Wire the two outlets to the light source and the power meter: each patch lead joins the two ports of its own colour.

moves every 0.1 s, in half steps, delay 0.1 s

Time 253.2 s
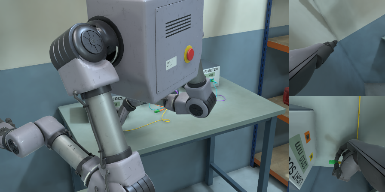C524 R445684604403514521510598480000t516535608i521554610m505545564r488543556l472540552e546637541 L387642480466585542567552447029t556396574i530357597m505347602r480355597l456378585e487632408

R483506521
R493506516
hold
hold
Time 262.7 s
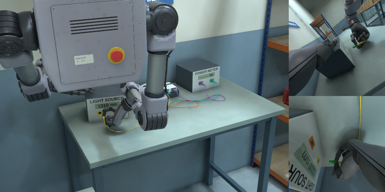C524 R444685610405512529504596473000t516535608i521554610m505545564r488543556l472540552e502640522 L410674627531594512412533467029t556396574i530357597m505347602r480355597l456378585e397618542

L500530498
L500530496
L500532492
L501536490i500501502m500503504r500502503
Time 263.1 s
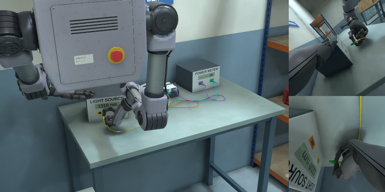C524 R443685610405512529504596473000t516535608i521554610m505545564r488543556l472540552e502640522 L410680627532594513412535467032t556396574i531354593m505343598r480353594l456378585e395617543

L503532490i499504505m500504505r500503504l500501501
Li499506508m500506508l500501501
Li499504506m500507509r501507508
Li499505507m500508510r501507509l500501502
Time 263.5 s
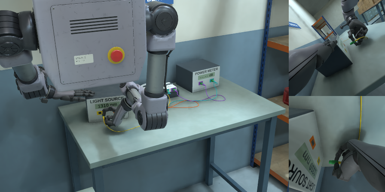C524 R443685610405512529504596473000t516535608i521554610m505545564r488543556l472540552e502640522 L410681627535592515413538468035t556396574i531352590m505341595r479351591l455376583e394616544

Li499507509m500509511
Li499508510m500510511r501507509l501502503
R498504500500498500500 Li499509510m500510512r501508509l501503504
R490508507498494500500 Li499509511m500510511r501508509
